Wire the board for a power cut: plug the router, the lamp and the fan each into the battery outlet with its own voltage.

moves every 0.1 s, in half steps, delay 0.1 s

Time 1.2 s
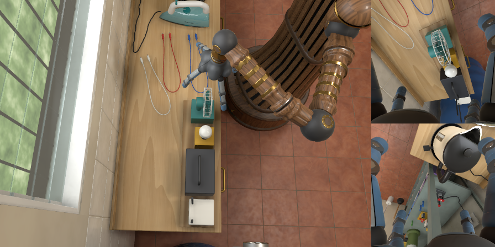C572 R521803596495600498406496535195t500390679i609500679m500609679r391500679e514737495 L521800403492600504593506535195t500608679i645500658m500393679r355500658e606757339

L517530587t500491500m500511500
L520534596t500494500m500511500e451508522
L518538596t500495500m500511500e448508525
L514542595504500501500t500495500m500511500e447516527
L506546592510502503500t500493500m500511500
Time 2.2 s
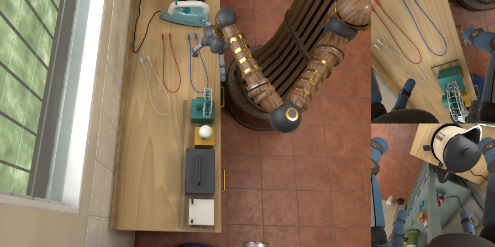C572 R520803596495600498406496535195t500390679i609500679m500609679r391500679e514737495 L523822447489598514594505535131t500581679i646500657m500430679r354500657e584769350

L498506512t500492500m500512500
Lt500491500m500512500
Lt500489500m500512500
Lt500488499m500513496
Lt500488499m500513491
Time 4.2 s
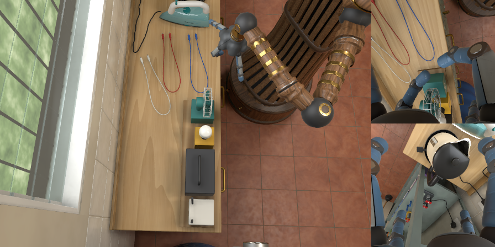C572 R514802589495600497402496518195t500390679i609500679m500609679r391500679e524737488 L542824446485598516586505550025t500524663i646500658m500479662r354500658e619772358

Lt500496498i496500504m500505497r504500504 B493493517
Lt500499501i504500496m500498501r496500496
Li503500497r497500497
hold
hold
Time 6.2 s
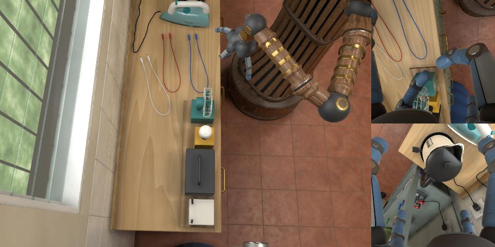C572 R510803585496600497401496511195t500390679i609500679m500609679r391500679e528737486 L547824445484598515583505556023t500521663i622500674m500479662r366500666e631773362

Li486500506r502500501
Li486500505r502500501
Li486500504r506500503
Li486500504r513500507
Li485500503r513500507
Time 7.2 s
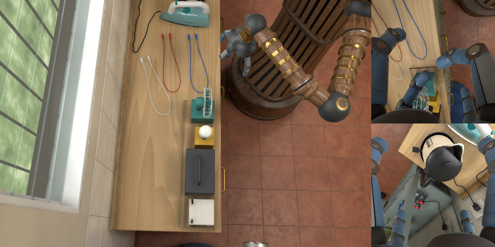C572 R510803585496600497401496511195t500390679i609500679m500609679r391500679e528737486 L547824445484598515583505556023t500521663i577500687m500479662r391500678e631773362

Li485500500r514500504
Li486500499r514500503
Li486500498r514500502
Li486500498r514500502
Li486500497r514500501
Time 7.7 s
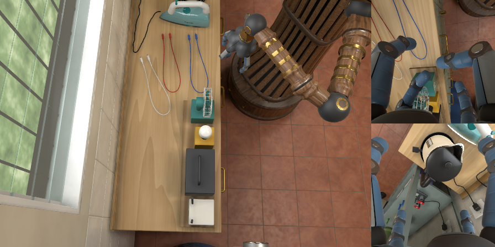C572 R510803585496600497401496511195t500390679i609500679m500609679r391500679e528737486 L547824445484598515583505556023t500521663i554500686m500479662r413500684e631773362

L501502504i486500497r514500501
L492514518504500501500i486500496r514500500
L480530538507500504500i487500496r514500500
L470546554511502506500i487500495r514500499
L465556564512502508500i487500495r514500499e468558521
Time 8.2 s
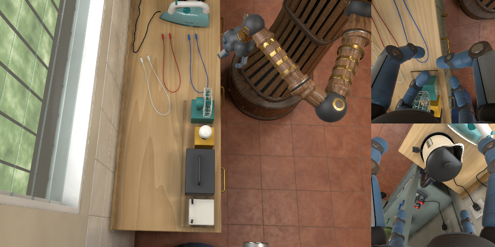C572 R511803585496600497401496511195t500390679i609500679m500609679r391500679e528737486 L545827449483597517583504556023t500521663i533500681m500479662r434500685e628776363

L462562568514502509500i487500494r514500498e472560521
L462562566516502509500i488500494r514500497
L464564566518502510500i488500493r514500497
L464564566517502512500i488500493r513500496
L464562566517502512500i489500492r513500496e490576531
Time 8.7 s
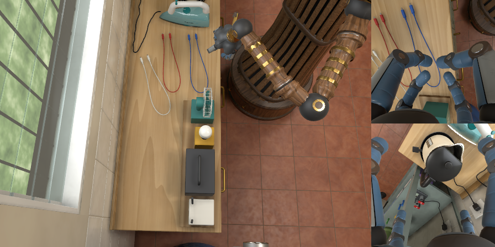C572 R510803585496600497401496511195t500390679i609500679m500609679r391500679e528737486 L534844467478593531584502554023t500521663i514500672m500479662r456500682e620793370

L462562566518502510500i489500492r513500495e490572532
L462562568518502510500i489500492r513500495e491572535
L462562566518502510500i490500491r512500494e492572539
L464558560516500509500i490500491r512500494e494566538
L470554554514500509500i491500491r512500493e497558535
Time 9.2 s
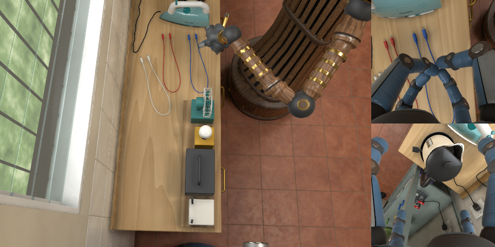C572 R510803585496600497401496511195t500390679i609500679m500609679r391500679e528737486 L523862485472584546585500552023t500521663i496500660m500479663r476500674e616812380

L479544541512502508500i491500490r511500493e499546529
L485534527508500507500i492500490r511500493
L492518512i492500490r511500493
Li493500489r511500492
L502498501i493500489r510500492
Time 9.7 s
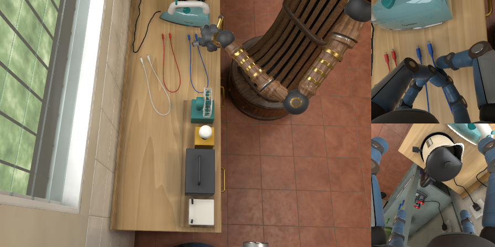C572 R510803585496600497401496511195t500390679i609500679m500609679r391500679e528737486 L517872495468579553586500552023t500521663i483500644m500479662r490500666e615823387

Li494500489r510500492
L500500500i494500489r510500491
L494508506i495500490r510500491
L488516513i497500492r509500491
L484520516500502500500i499500494r509500491
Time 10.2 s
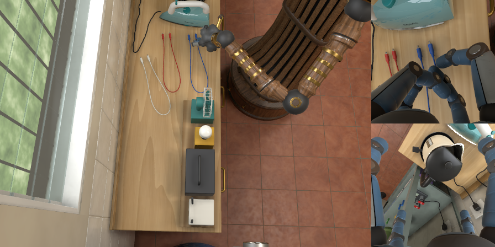C572 R510803585496600497401496511195t500390679i609500679m500609679r391500679e528737486 L516873496468578553585500552023t500521664i474500626m500479663r501500657e615824387

L484520518i500500495r508500491
L484520518i500500496r508500491
L484520516502500501500i501500496r508500492
L486518517i501500496r507500493e484504516
L487520515r507500493
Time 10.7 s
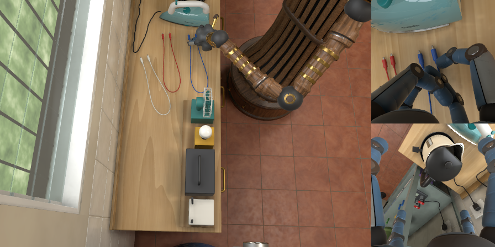C572 R510803585496600497401496511195t500390679i609500679m500609679r391500679e528737486 L511879501469578554586499551023t500521663i473500616m500479663r510500647e610826392

L491524516499500502500r507500492
L497530516r507500492
L502526513r507500492
L501520509
L501512504r507500492
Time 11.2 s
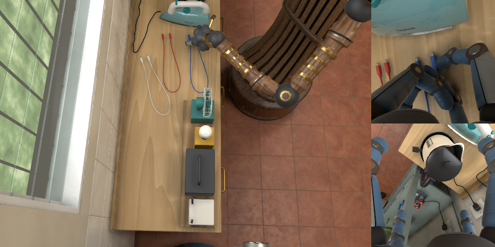C572 R510803585496600497401496511195t500390679i609500679m500609679r391500679e528737486 L509887505469578554586500551023t500521663i473500611m500479662r515500643e608829397

L503506503
Lr507500491
hold
hold
L502498501
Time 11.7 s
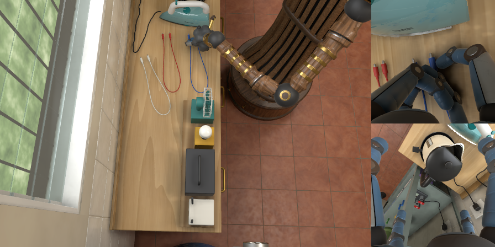C572 R510803585496600497401496511195t500390679i609500679m500609679r391500679e528737486 L509888505468578554586500551022t500521663i474500611m500479662r516500643e608830398

L502496501
hold
L504496501
hold
hold
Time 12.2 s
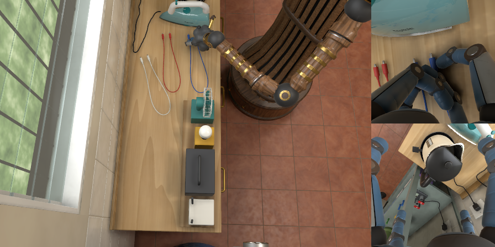C572 R510803585496600497401496511195t500390679i609500679m500609679r391500679e528737486 L509888505468578554586500551023t500521663i474500611m500479662r516500643e608830398

hold
hold
hold
L502500501
hold
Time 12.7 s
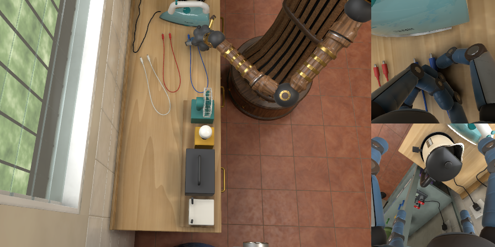C572 R510803585496600497401496511195t500390679i609500679m500609679r391500679e528737486 L509888505468578554586500551023t500521663i474500611m500479662r516500643e608830398

hold
hold
Lt500493505m500506501
Lt500492504m500510494
Lt500485494m500510493
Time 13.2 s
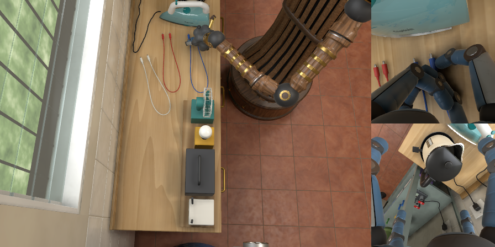C572 R510803585496600497401496511195t500390679i609500679m500609679r391500679e528737486 L509888506468578554586500551015t500517665i474500611m500482663r516500643e608830398

Lt500483489m500510492
Lt500483488m500509492
hold
Lt500487490m501512490
Lt500488491m502514489
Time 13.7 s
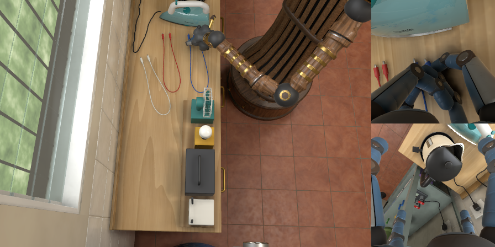C572 R510803585496600497401496511195t500390679i609500679m500609679r391500679e528737486 L509888506468578554586500551006t500507663i474500611m498482661r516500643e608830398

Lt500489491
hold
hold
hold
hold
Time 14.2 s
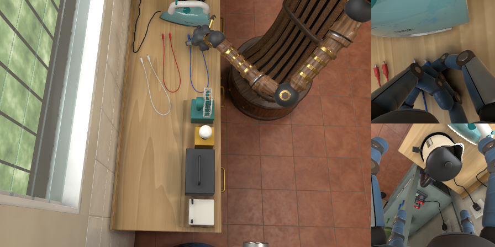C572 R510803585496600497401496511195t500390679i609500679m500609679r391500679e528737486 L509888506468578554586500551006t500507664i474500611m499482661r516500643e608830398

hold
hold
L503502499
L503504499
L503506499
L503508499
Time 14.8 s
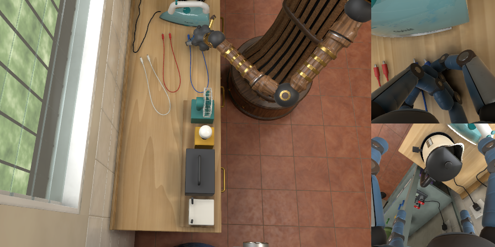C572 R510803585496600497401496511195t500390679i609500679m500609679r391500679e528737486 L509888505468578554586500551005t500506663i474500611m499482661r516500643e608830398

hold
hold
hold
L502502501e494494498
L502496501
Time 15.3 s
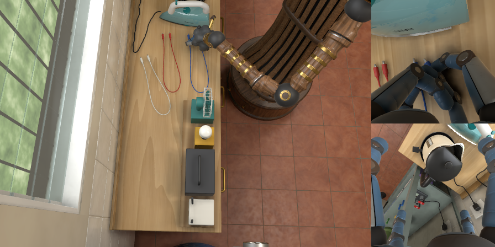C572 R510803585496600497401496511195t500390679i609500679m500609679r391500679e528737486 L509888505468578554586500551006t500508663i474500611m500482660r516500642e608830398

L503490499
L503484499
L502476501
L502472501
L502468501
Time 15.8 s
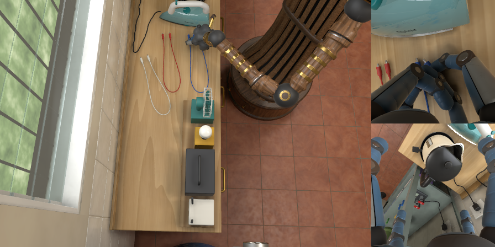C572 R510803585496600497401496511195t500390679i609500679m500609679r391500679e528737486 L509885505468578554586500551006t500507664i474500611m499482661r516500642e607828397

L502468501
L502478501
hold
hold
hold
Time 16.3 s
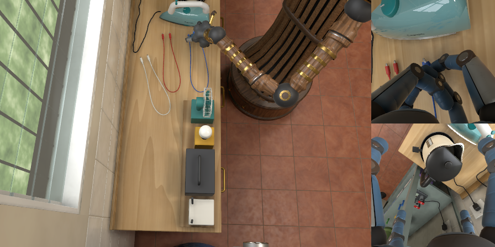C572 R510803585496600497401496511195t500390679i609500679m500609679r391500679e528737486 L509879505468578554586500551005t500506663i474500611m499481661r516500642e606826396

hold
hold
L504498499
hold
L503500499
